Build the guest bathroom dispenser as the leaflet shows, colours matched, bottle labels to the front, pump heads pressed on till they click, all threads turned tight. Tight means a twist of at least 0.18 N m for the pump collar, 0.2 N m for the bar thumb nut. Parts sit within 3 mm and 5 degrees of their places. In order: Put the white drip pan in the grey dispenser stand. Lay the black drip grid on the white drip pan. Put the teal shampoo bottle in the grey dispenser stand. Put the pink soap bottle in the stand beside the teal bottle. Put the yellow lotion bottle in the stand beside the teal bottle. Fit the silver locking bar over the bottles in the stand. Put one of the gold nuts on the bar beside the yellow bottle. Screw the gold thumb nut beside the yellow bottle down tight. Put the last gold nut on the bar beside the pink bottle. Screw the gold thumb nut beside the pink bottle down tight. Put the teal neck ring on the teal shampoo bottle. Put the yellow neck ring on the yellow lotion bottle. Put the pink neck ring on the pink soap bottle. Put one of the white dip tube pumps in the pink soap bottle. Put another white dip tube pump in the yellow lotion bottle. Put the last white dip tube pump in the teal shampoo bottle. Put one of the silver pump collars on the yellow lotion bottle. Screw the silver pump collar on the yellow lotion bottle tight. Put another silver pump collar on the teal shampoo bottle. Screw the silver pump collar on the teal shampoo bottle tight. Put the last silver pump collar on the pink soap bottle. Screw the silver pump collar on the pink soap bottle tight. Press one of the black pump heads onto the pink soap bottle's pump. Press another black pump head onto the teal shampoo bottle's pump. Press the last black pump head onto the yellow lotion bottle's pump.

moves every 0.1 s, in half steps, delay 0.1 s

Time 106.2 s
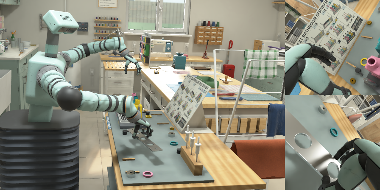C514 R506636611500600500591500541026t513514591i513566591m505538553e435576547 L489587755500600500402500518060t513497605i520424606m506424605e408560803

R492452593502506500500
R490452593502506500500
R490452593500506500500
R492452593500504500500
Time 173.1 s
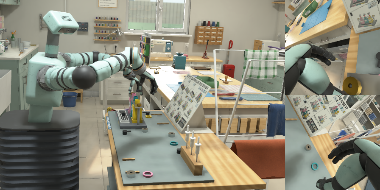C514 R509587627500600500587499549045t513510604i520568605m505568605e446557556 L494617761500600500441500419070t511505603i520422605m505422605e426571795

L521498504t503492501
L524498496t506493501
L520498486t509494501
L514498477t511497501
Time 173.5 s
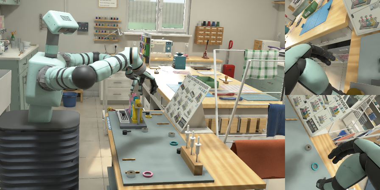C514 R509586627501600500587499549045t513510604i520568605m505568605e447557556 L498617763500600500440500420064t505498604i520422605m505422605e427572794

L503498471t511502501
L493498471t509506501
L484498476t506509500
L477498484t501511500
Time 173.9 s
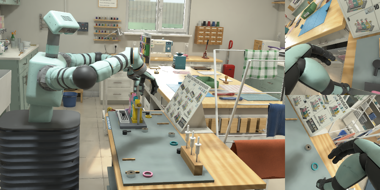C514 R510587627500600500587500549045t513510604i520568605m505568605e446557556 L500617759500600500441500419056t517490605i520422605m505422605e431572791

L472496493t497510499
L472496501t496508499
L478498512t495504499
L485498521t495500500
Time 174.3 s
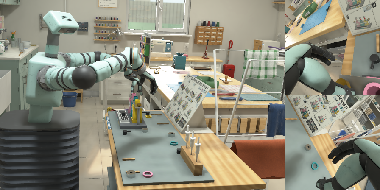C514 R509587626500600500587499549045t513510604i520568605m505568605e446557555 L495617756500600500441500419067t518502605i520422605m505422605e429570792

L494498523t496497500
L503498526t496495500
L512496522
L519496517t499493501
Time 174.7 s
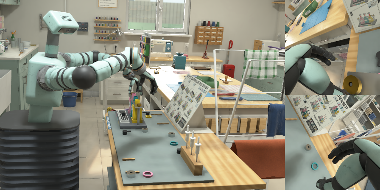C514 R509587626500600500587499549045t513510604i520568605m505568605e446557556 L494617762500600500441500420069t511504604i520422605m505422605e425571795

L523498506t502494501
L525498494t504495501
L522498484
L514498475t507500500
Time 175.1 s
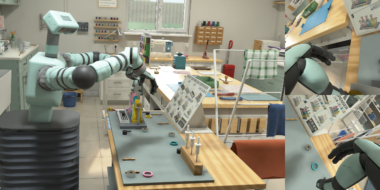C514 R509587627500600500587499549045t513510604i520568605m505568605e447557556 L498617763500600500441500420062t508497604i520422605m505422605e427571794

L503496471t507503500
L493496469t507506500
L481498475t504508500
L473496482t501510500
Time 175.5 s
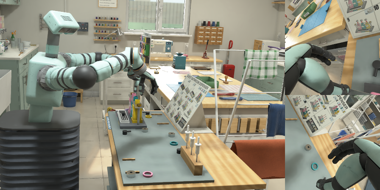C514 R510587627500600500587500549045t513510604i520568605m505568605e446557556 L500617758500600500441500419057t515492605i520422605m505422605e431571791

L466496490t498510499
L464498492t496507499
L469500485t496503499
L478498479t497498500
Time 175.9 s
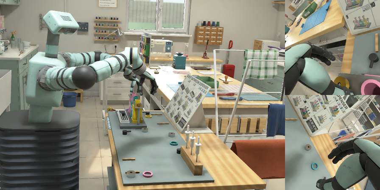C514 R509587626501600500587499549045t513510604i520568605m505568605e446557555 L494617755501600500441500419067t516502604i520422605m505422605e429570792

L489498486
L495498495
Lt499498500
hold
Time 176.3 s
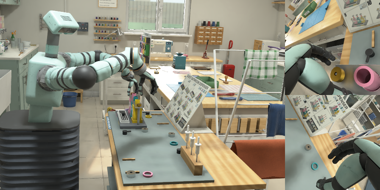C514 R510587626500600500587499549045t513510604i520568605m505568605e446557556 L491618752500600500441500419065t513500604i520422605m505422605e430569792

Lt499496500i500503500m500503500
L498494500t500494500i500505500m500505500
Lt500494500
Lt500494500i500505500m500505500
L498498500t500495500i500505500m500505500
